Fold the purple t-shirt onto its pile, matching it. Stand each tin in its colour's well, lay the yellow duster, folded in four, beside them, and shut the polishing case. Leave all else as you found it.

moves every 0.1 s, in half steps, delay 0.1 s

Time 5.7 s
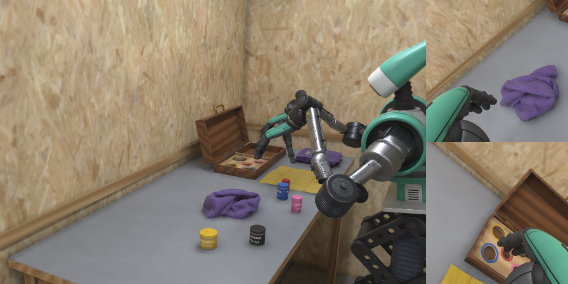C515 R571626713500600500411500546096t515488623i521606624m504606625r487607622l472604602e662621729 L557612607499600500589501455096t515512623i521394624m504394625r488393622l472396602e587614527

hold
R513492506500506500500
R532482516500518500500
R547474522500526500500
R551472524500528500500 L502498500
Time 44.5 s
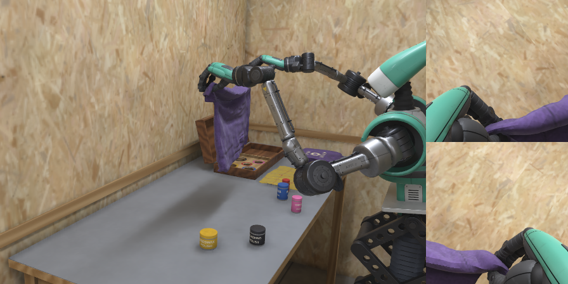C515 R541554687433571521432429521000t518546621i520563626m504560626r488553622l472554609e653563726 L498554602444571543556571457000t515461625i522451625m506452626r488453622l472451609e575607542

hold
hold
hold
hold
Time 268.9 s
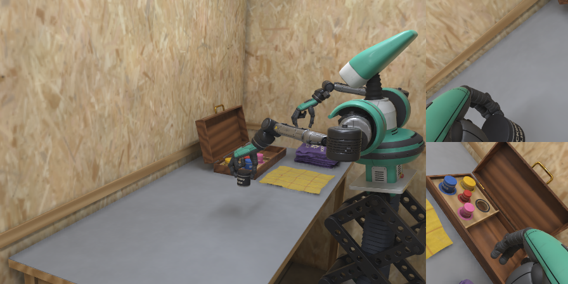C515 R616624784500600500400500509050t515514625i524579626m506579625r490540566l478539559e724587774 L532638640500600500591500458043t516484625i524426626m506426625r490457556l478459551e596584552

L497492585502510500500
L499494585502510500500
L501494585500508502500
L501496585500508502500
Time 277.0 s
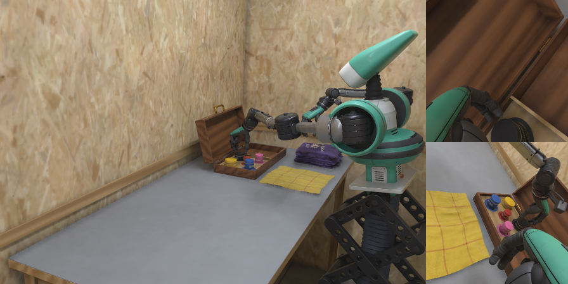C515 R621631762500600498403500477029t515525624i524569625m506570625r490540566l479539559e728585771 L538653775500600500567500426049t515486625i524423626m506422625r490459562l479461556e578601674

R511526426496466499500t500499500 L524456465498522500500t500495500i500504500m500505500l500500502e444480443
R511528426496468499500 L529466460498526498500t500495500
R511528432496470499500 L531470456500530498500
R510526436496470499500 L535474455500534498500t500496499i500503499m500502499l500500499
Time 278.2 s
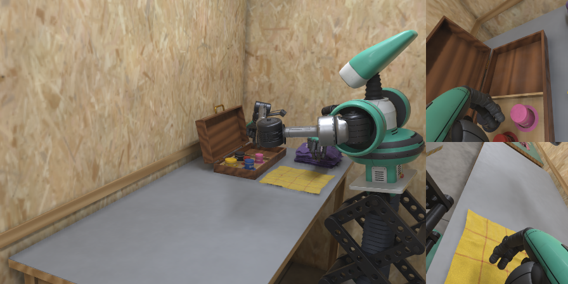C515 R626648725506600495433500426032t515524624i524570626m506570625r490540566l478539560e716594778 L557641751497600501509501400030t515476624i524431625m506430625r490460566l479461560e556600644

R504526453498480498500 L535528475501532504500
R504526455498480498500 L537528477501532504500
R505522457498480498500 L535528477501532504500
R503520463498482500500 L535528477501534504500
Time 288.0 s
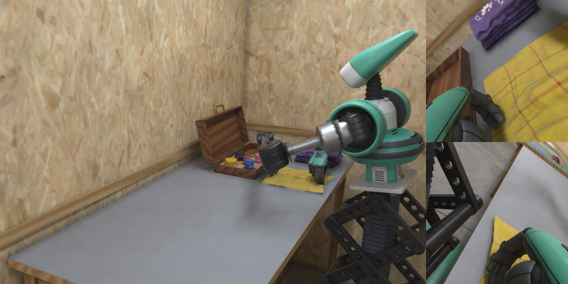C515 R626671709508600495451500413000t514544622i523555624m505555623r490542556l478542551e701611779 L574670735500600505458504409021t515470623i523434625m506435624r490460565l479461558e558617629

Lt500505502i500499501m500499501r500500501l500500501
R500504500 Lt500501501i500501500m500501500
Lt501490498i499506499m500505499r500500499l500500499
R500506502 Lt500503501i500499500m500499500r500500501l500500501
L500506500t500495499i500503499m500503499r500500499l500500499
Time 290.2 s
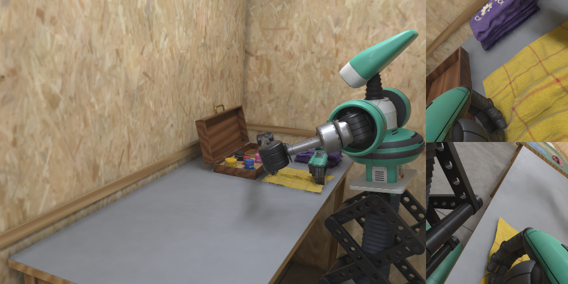C515 R626671709508600495451500413000t514544622i523555624m505555623r490543556l478542551e701611779 L575670735500600505458505409000t515454621i522443624m505446623r490459558l479459552e558618629

Ll500499499
Lt504479489i499513495m500511495r500499499
Lr500499499
Lt504478489i498513495
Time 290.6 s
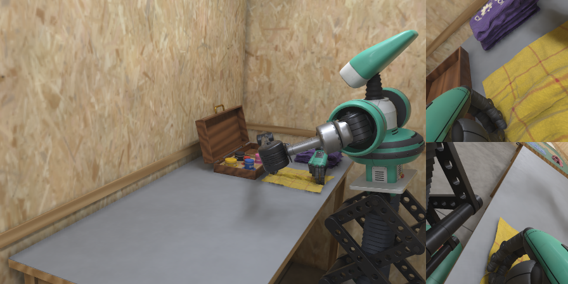C515 R626671709508600495451500413000t514544622i523556624m505555623r490543556l478542551e701611779 L575670735500600505458505409000t515454621i522444624m505447623r490458557l478458551e558618629

Lr500499499
Li497513495m501509495
Lt504478488
Li498514495
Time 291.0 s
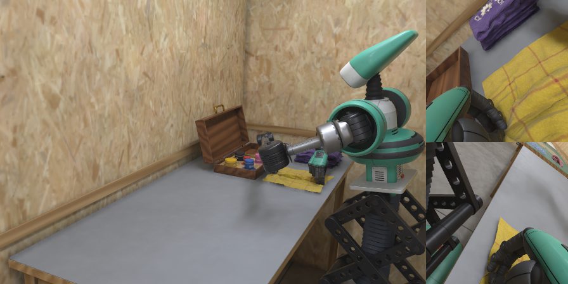C515 R626671709508600495451500413000t514544622i523555624m505555623r490543556l478542551e701611779 L575670735500600505458505409000t515454621i523445624m506451622r490457556l478458551e558617629

Lt504477488m499509496
L498508496t503479490i497512495m499507496r500500501
L495508493t501491496i498505498m499501499r500502502l501501503
L493508489t500506501i500498500m500493502r500502505l501503507
L492508487t499519503i500489501m500485503r500502509l501502505
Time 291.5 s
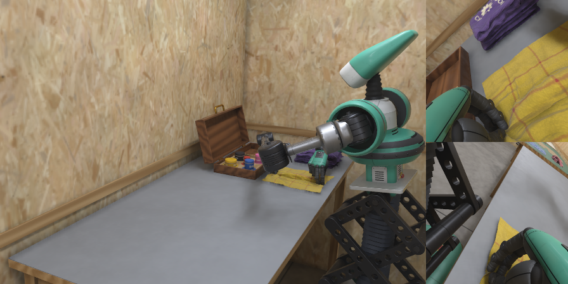C515 R626671709508600495451500413000t514544622i523556624m505555623r490543556l478542551e701611779 L574670735500600505458505409000t516454622i523445624m506451622r490458557l478458551e558617628

L492508487t499515503i500495501m500489503l500501503
L493508489t499517502i500490501m500489501l500500502
L492508487i501494501m500495501
L492508487t500519501i500489500m500489500l500500502
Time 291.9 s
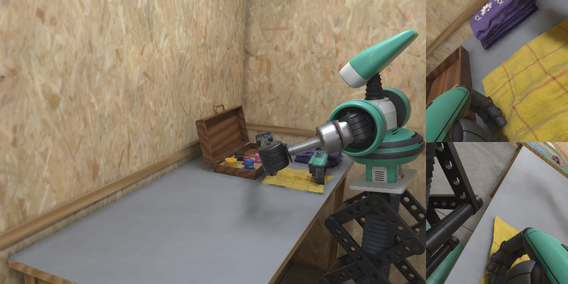C515 R626671709508600495451500413000t514544622i523555624m505555623r490543556l478542551e701611779 L573670733500600505458505409010t515464623i523438625m506439625r490460565l479460557e558617626

L493508489t500525501i500484500m500486500l500500502
L495506493t500526501i500484500m500486500
L497508494498500498500t500522500i500494500m500494500
L498508496t500516500i500502500m500501500
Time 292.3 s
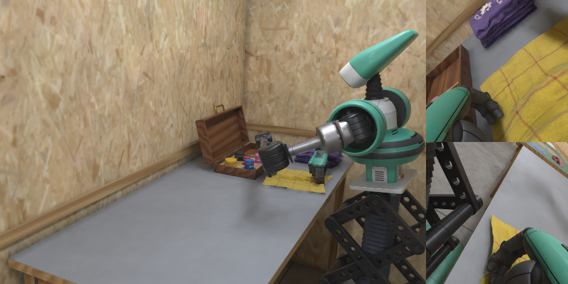C515 R626671709508600495451500413000t514544622i523556624m505555623r490543556l478542551e701611779 L572670731500600505458504409045t515482623i524421625m506423625r490460566l478461559e557617625

Lt501496501i500503500
L498506498500500500500t502477498i499507499m500507498r500499498l500500498
Lt503463494i499512498m500512497r500500497l501500497
Lt503461490i499514497m499513496
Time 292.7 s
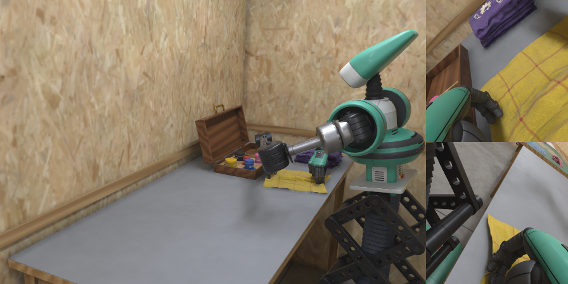C515 R626671709508600495451500413000t514544622i523555624m505555623r490543556l478542551e701611779 L572670731500600504458503409047t515487624i523423625m506425625r490460565l478461559e557617625

L500504500t499510502i501497501m500495502r500500502l500500501
L500498500i501491502r500500502
L502488502i501488503
L503482508t500504502i501502501m500504501r500500501l500500501
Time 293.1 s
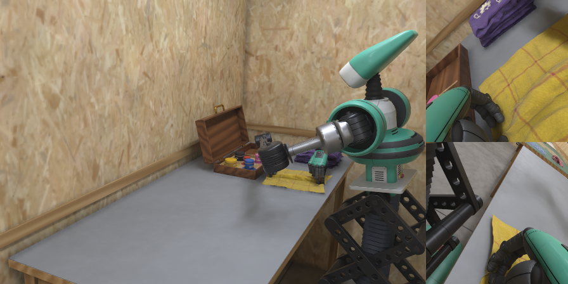C515 R626671709508600495451500413000t514544622i523556624m505555623r490543556l478542551e701611779 L572670731500600504458504409019t516465621i523432624m506431624r490460564l479461558e557617625

L506480517498500500500t501490499i500506499m500505499
L511484523496500501500t502477495i499512498m500510497r500499498l501500498
L511494523t500499500i500504500m500502500r500500501l501500500
L508504519t500496499i500504500m500503500r500500499
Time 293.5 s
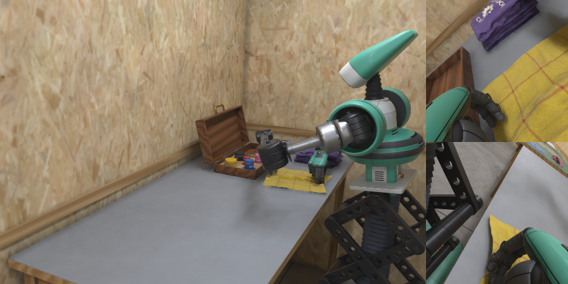C515 R626671709508600495451500413000t514544622i523555624m505555623r490543556l478542551e701611779 L573667733500600503458503409028t516473624i524429625m506430625r490460566l478461559e557616628

L505508511t499511503i500498501m500498502r500500502
L503508506l500500501
L500506502i500498500
hold
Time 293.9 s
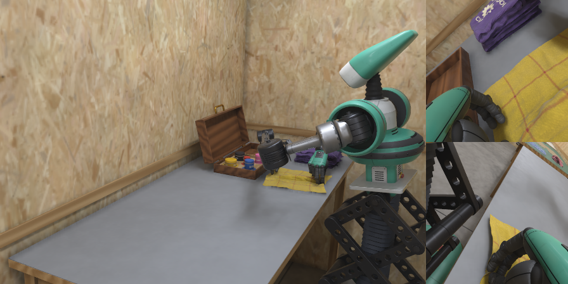C515 R626671709508600495451500413000t514544622i523556624m505555623r490543556l478542551e701611779 L575668736500600502458502409025t515472624i523432626m506432625r490459566l479461559e558616631

hold
hold
L495498489500496502500
L489498477500492502500
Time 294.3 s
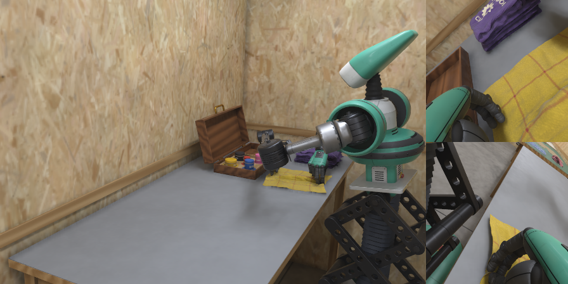C515 R626671709508600495451500413000t514544622i523556624m505555623r490543556l478542551e701611779 L575668736500600503458502409028t515475625i524432625m506432626r490459566l479461560e558617631

L486502472
L487504473
L492508483
L495508493
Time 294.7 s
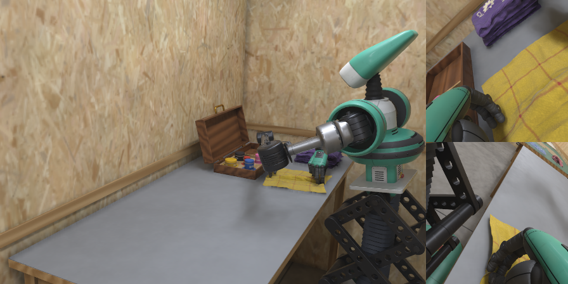C515 R626671709508600495451500413000t514544622i523555624m505555623r490543556l478542551e701611779 L572669731499600503462502408028t515475625i524432625m506432626r490459566l479461560e557616625

L498506498
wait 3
L500502500
L500506500
L500508500
L500510500
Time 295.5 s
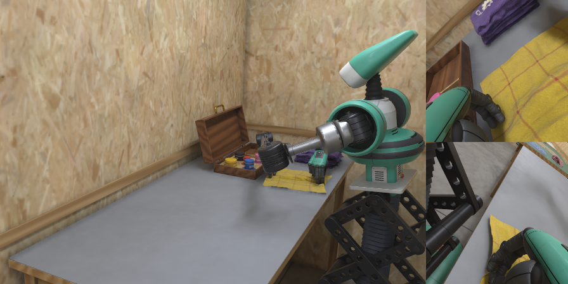C515 R626671709508600495451500413000t514544622i523556624m505555623r490543556l478542551e701611779 L572670730499600503462502408028t515475625i524432625m506432626r490459566l479461560e557617624

Lt500500499
hold
L500508500
hold
Lt500500501m500501500
Lt501490498i500504499m500505498r500500498l500500499
Lt502480495i499510498m500510497r500500497l500500497
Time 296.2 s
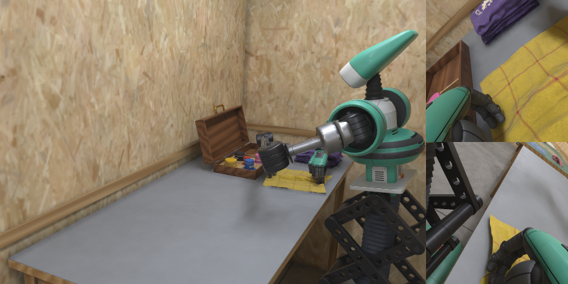C515 R626671709508600495451500413000t514544622i523555624m505555623r490543556l478542551e701611779 L572670730499600503462502408029t515476624i524432625m506432625r490459566l479461560e557617624

Lt503473491i498513496m499513495
L500506500t503475490i498513496m499512495r499500497l501500497
L500506500t501486495m500508497r499500497l501499498
Lt500494498i500506499m500504499l501499498
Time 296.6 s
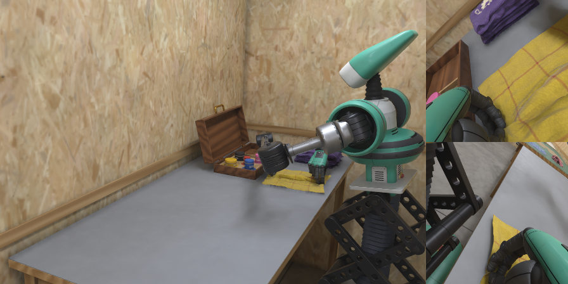C515 R626671709508600495451500413000t514544622i523556624m505555623r490543556l478542551e701611779 L572671731499600503461502408000t517454618i522442622m505444621r490459563l479461557e557617624

L500506500t500498500i500504500m500503500r500500497l500500498
L500508500t500502501i500503500m500501501l500500498
Lt499504503i500501501r500499497l500500498
Lt499504502m500500501r500499499
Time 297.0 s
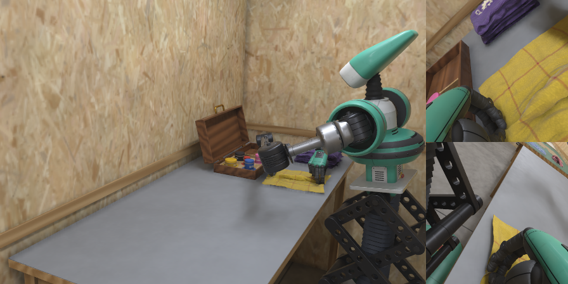C515 R626671709508600495451500413000t514544622i523556624m505555623r490543556l478542551e701611779 L572671731499600503462503408000t517455620i523444623m506444623r490460560l479460554e558617625

Lt499507503i501498502m500497502r500500502l500500502
Lt499510503i501495502m500495502r500501506l501502503
Lt499510503i501494502m501494502l500501506
Lt499510503i501493502r500500504
Lt499511503m501495501r500500502
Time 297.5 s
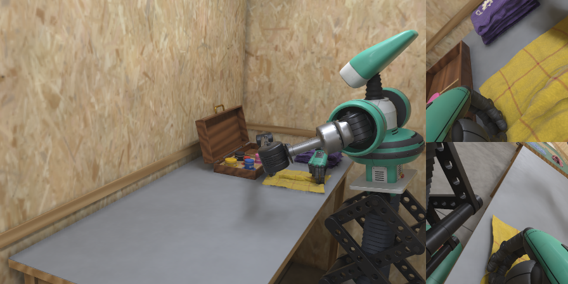C515 R626671709508600495451500413000t514544622i523555624m505555623r490543556l478542551e701611779 L572670731499600503462503408003t516460622i523443624m506442624r490460563l479461557e558617625

Lt499512503i501493501m500496501r500500502
Lt499512503i501494501m500497501r500500501
Lt499513503i501494501
Lt500507503i501498501m500500501
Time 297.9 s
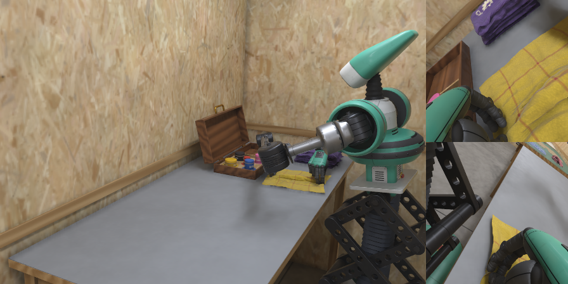C515 R626671709508600495451500413000t514544622i523556624m505555623r490543556l478542551e701611779 L572670731499600503461503408009t515462623i524439625m507438625r490460566l478461559e557617625

L498512496496500499500t500500501i500503500m500504500
L498510496t500499501i500505500m500505500
L498510498496500499500t500498501i500505500m500505500
L500508498i500505500m500505500
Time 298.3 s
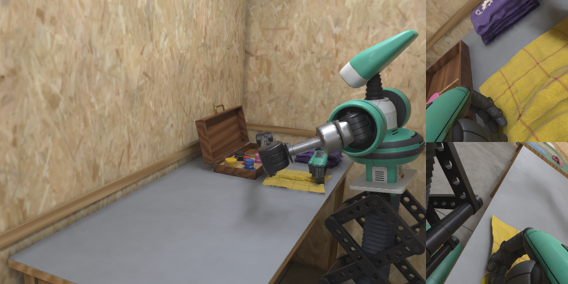C515 R626671709508600495451500413000t514544622i523555624m505555623r490543556l478542551e701611779 L572670731499600502462502408006t515461624i524440625m507441625r490460566l478461559e557617625

L500508498498500500500t500498501i500505500m500505500
L500506500t500496500i500506500m500506500
Lt500495500i500506500m500506500
Lt500495500i500506500m500506500
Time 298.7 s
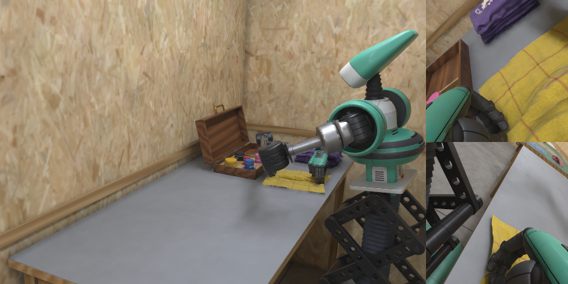C515 R626671709508600495451500413000t514544622i523555624m505555623r490543556l478542551e701611779 L572670730499600501462501408000t515459625i524446626m507446626r490460566l478461559e557617625

Lt500494499i499506498m500506499
L500508498t501487495i498507497m499507496r500500499l501500499
Lt502473489i495513495m498514493r500500497l501500497
Lt504463482i493518492m497518489
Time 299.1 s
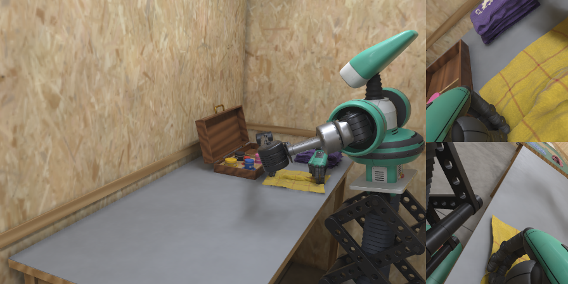C515 R626671709508600495451500413000t514544622i523556624m505555623r490543556l478542551e701611779 L572670731499600501462501408000t515458626i524451625m507450626r490460566l478461559e557617625

Lr500500497
Lr500500497l501499498
R500502500 L500504500m498517490l501499498
R500498500 L500498498r500500497l500499498
